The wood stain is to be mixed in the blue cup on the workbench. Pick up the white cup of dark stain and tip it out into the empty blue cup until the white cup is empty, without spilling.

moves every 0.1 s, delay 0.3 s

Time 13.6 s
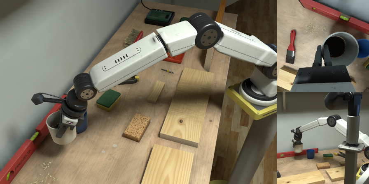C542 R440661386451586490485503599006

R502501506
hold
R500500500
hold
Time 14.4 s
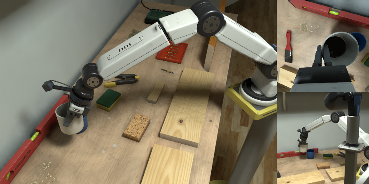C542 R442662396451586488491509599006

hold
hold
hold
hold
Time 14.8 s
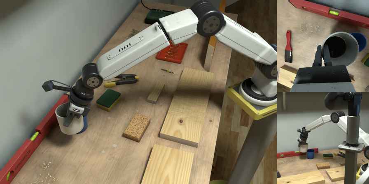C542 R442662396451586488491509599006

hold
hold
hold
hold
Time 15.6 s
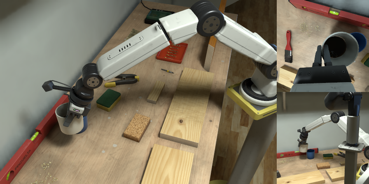C542 R442662396451586488491509599006

R499497507483500498500
R499498508482500498500
R500501508482500498500
R499502507482500499500
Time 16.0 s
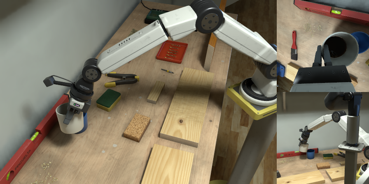C542 R442661397452585476491523597006

R499502506481500499500
R499501506481500498500
R500500506482500498500
R500499507482500498500
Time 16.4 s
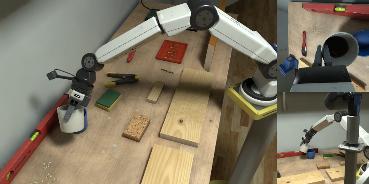C542 R442661401454576454492548587006

R499498508482500498500
R499497508482500498500
R499496508482500499500
R499496509483500499500
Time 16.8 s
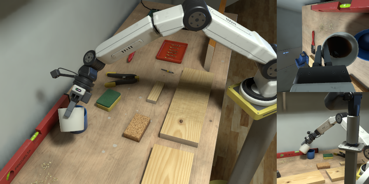C542 R442661403456562435493570571006

R499497509484500498500
R499496509485500498500
R499496509486500499500
R499497509487500499500
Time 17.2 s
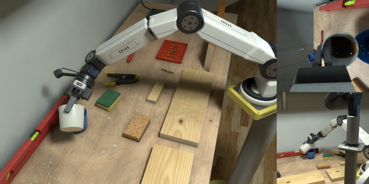C542 R441660407457544421495586550006

R499497509487500499500
R499497509486500498500
R499496509486500498500
R499497510486500499500
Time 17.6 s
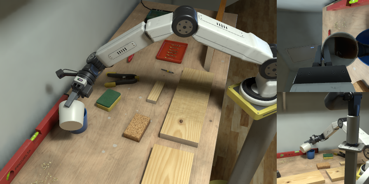C542 R441658411458527413497595531006

R499497511485500499500
R499497512485500498500
R499497512484500498500
R499498513483500499500
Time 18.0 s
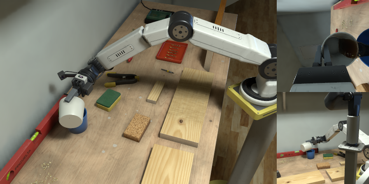C542 R441657415459510410499599511006

R499498511485500499500
R499499508489500499500
hold
R500500501498500500500
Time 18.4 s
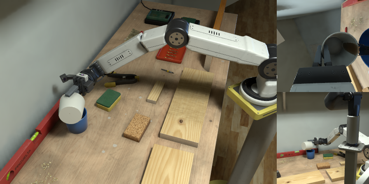C542 R440656420459489410501599488006

hold
hold
hold
hold
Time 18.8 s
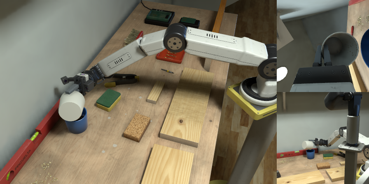C542 R440655422459480411502597478006

hold
hold
hold
R500500497504500500500
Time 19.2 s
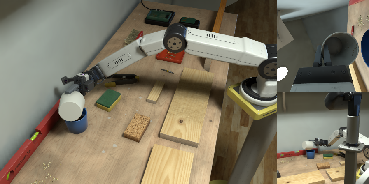C542 R440655422459480411502597477006

R500501493509500501500
R501502489514500501500
R502503487517500501500
R502502486519500502500
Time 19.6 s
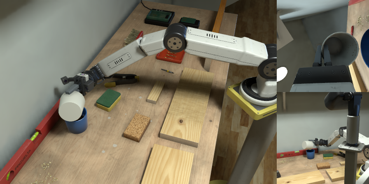C542 R440655422459482411502598479006

R501502485520500502500
R501499484520500502500
R501497483520499502500
R501495481520499502500
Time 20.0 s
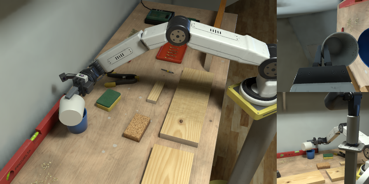C542 R441656416459502409500600503006

R500495477519498502500
R499496473519497503500
R499498471519496503500
R498498469519496503500
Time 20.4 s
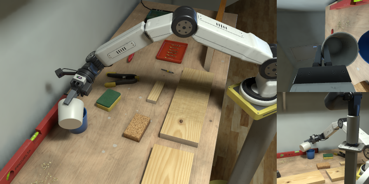C542 R441656409459528413497595532006

R498500469519495503500
R498501469519495503500
R498502471518495504500
R497503472518495504500
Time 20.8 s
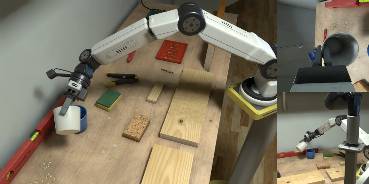C542 R440654397462550422491582557006

R497505473518494504500
R497506475519494505500
R497507477519495506500
R497511480518496506500
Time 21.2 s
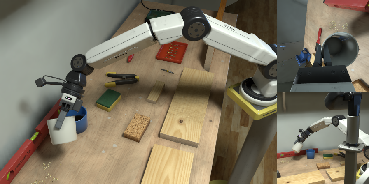C542 R439655384464567435482563576006

R497517484518496506500
R498525488518497506500
R498534492518497507500
R498539496518498507500
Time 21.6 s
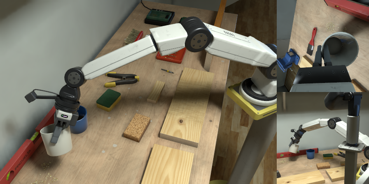C542 R438659374463580453471538588006

R498541500517499506500
R499538501514500505500
R499533502510500504500
R500523501
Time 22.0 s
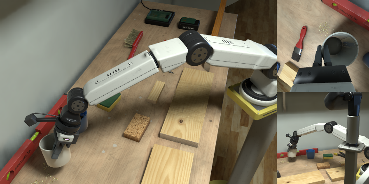C542 R437672371456586474465511593006

R500514501
R500506501
hold
R500501500
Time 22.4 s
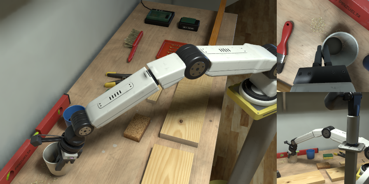C542 R436686371452586486465495593006

hold
hold
R500501500500500500539
hold
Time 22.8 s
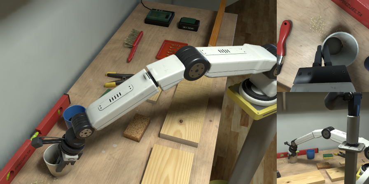C542 R436687371452586487465495593006

hold
hold
R500498500
R502494501
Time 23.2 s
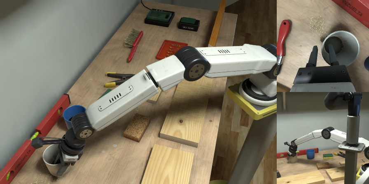C542 R436688371452586487465494593040

R504488502
R508476503
R512466504500500500524
R516459506
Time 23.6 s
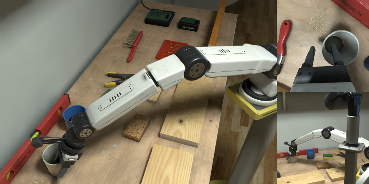C542 R437687371452586487465495593045

R519458507
R523462509
R525470509
R520480507
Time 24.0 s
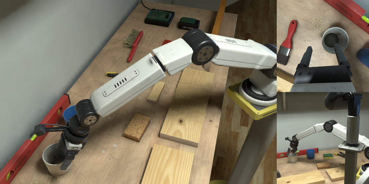C542 R441674373451586487465495593068

R513489505
R507496503
hold
hold
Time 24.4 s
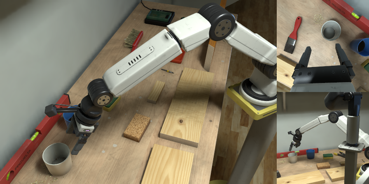C542 R451660377451586487465495593068

hold
hold
hold
hold
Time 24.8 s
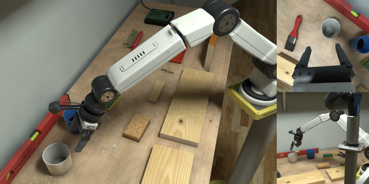C542 R453659377451586487465495593068

hold
hold
hold
hold
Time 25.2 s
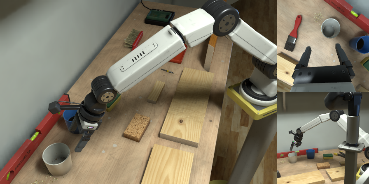C542 R453659377451586487465495593068

hold
hold
hold
hold
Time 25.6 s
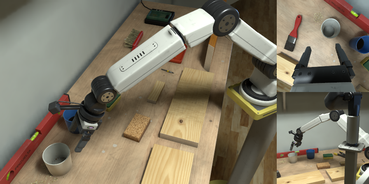C542 R453659377451586487465495593068

hold
hold
hold
hold
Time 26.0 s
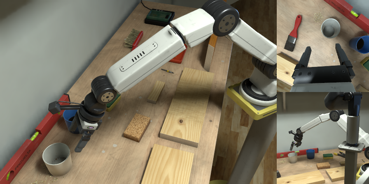C542 R453659377451586487465495593068

done
